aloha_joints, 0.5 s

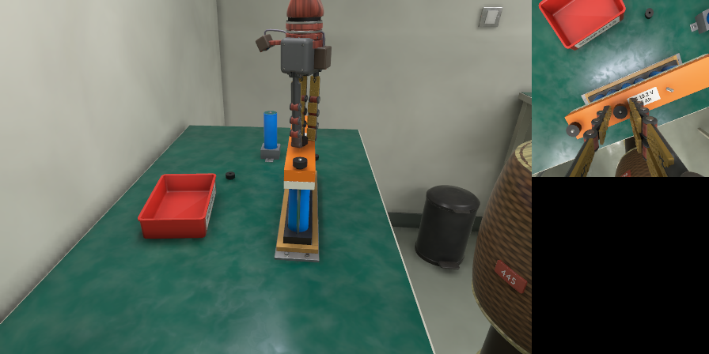R joints 28 11 27 95 0 46 -168, 513 -256 202, -1 0 -100, -65 -76 0, 34. Torso joints 289. Base. Camera 725 379 444, -19 -87 -45, -98 22 -1
[0.489, 0.199, 0.475, 1.662, -0.003, 0.807, -2.924, 0.26, 0.289, 0.000, 0.000, 0.000]

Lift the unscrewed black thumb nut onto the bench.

[0.487, 0.199, 0.478, 1.659, -0.007, 0.809, -1.998, 0.26, 0.289, 0.000, 0.000, 0.000]
